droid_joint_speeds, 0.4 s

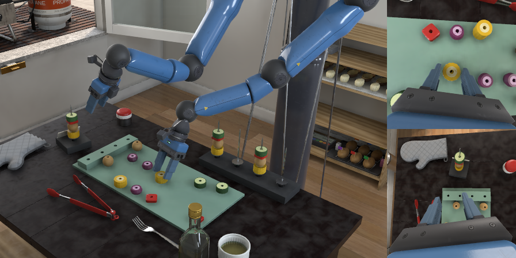R joints 19 31 87 -27 -106 -119, 570 -488 239, 0 -47 -88, -100 0 0, 50. L joints -49 39 36 -17 -52 -144, 545 -238 43, 44 -16 -88, -34 -94 0, 49. Torso joints 710. Base. Camera 1734 533 993, -77 -42 -48, -49 87 2

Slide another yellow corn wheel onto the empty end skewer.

[0.00, 0.00, 0.00, 0.00, 0.00, 0.00, 0.46, 0.00, 0.09, -0.28, -0.05, 0.18, 0.07, 0.48, 0.000, 0.000, 0.000, 0.000]
